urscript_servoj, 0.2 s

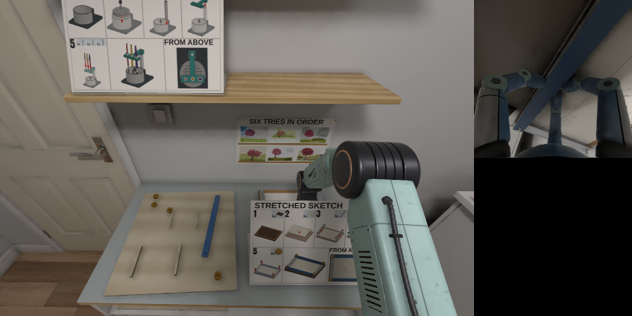R joints 4 50 89 -3 39 -3, 530 -44 24, -7 -3 -100, 100 2 -7, 24, tips 0 -22 132, 13 14 131, -13 14 131. Torso joints 307. Base. Camera 57 211 771, 78 1 -63, 1 -100 0
servoj([0.0640, 0.8755, 1.5546, -0.0462, 0.6822, -0.0471])
rq_move(211)
set_thumb([0.000, -0.022, 0.132])
set_index([0.013, 0.014, 0.131])
set_middle([-0.013, 0.014, 0.131])
set_torso([0.307])
set_base([0.000, 0.000, 0.0000])

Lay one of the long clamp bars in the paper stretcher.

servoj([0.0651, 0.8581, 1.5978, -0.0482, 0.6607, -0.0469])
rq_move(239)
set_thumb([0.000, -0.018, 0.130])
set_index([0.012, 0.006, 0.129])
set_middle([-0.013, 0.007, 0.129])
